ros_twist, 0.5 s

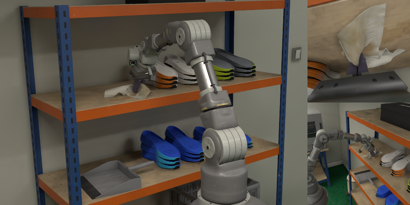R 649 -77 1242, 53 0 -85, -1 100 0, 7. Camera -920 896 1603, 81 -54 -22, -56 -83 -3

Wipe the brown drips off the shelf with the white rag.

twist: {linear: {x: 0.051, y: -0.031, z: 0.000}, angular: {x: 0.01, y: -0.02, z: 0.00}}
gripper: {position: 0.003}
